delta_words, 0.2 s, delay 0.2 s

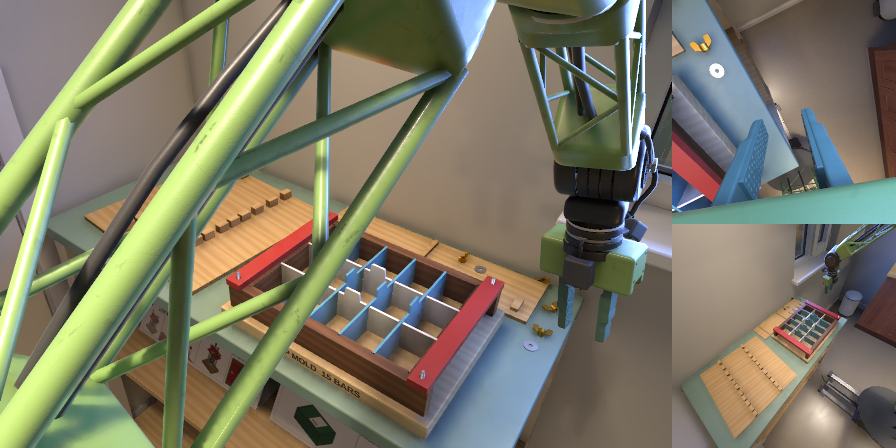R 346 498 509, 14 98 -14, 69 -19 -70, 38. Base. Camera 632, 1 55 84, 100 -3 0

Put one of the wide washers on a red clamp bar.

R left 2 down 19 away 23 tipaway 1 ccw 3 tipleft 2 close 7 B500500500
